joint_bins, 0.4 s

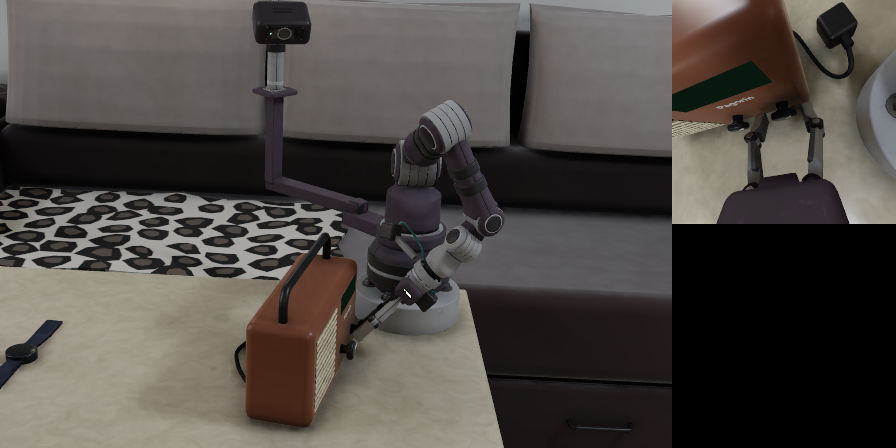R joints -49 53 33 134 64 19 -55, 156 63 48, 44 -51 -73, -83 -54 -13, 42. Camera 1065 926 667, -65 -67 -35, -73 68 4

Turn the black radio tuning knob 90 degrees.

132 137 112 80 127 170 48 117
